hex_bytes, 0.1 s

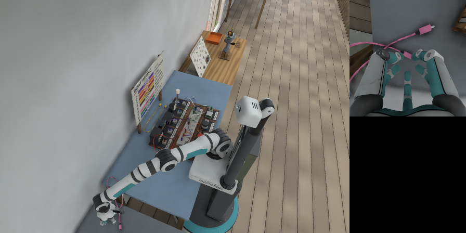R -342 1423 409, 0 100 0, -88 0 -48, 40, tips 0 -28 146, 26 -9 146, 16 22 146, -16 22 146, -26 -8 146. Base. Camera 2196, 3 76 65, 100 -4 0

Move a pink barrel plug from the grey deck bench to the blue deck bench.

8047E886580480176BC6E8007BB82384C7DC82482C8518247D28528247A47DF824800800800
